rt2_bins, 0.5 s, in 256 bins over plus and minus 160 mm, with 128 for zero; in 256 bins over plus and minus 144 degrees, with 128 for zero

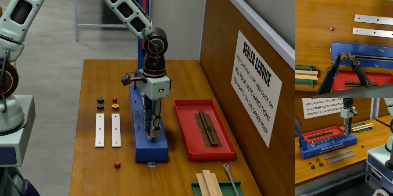R 463 67 99, 0 0 -100, -34 94 0, 33. Base. Camera 324 -1057 806, 9 88 -47, 100 -9 4

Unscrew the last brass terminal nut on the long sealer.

0 128 128 129 128 128 158 255 128 128 128
